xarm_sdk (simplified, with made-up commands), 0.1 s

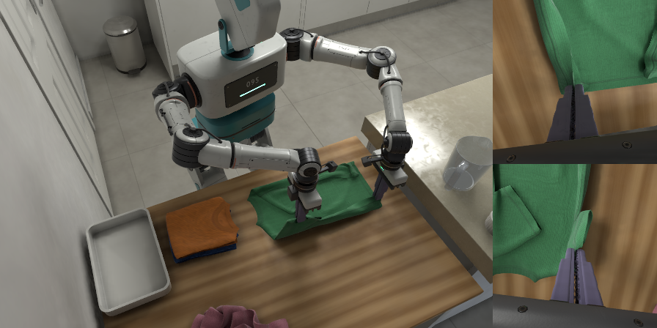R 508 -81 909, 3 -1 -100, 96 -29 3, 3. L 570 216 845, 2 -1 -100, -96 29 -2, 3. Base. Camera 938 -565 1952, -52 35 -78, 58 81 -2
right.set_servo_cartesian([507.6, -81.2, 909.3, 178.5, -0.1, 73.1])
right.set_gripper_position(22)
left.set_servo_cartesian([570.0, 216.2, 845.3, -178.7, 0.1, -106.6])
left.set_gripper_position(17)
base.move(0.0, 0.0, 0.0)

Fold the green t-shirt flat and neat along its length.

right.set_servo_cartesian([489.5, -76.2, 919.3, 178.0, -0.3, 73.1])
right.set_gripper_position(37)
left.set_servo_cartesian([564.8, 218.2, 848.3, -177.8, 0.3, -106.6])
left.set_gripper_position(35)
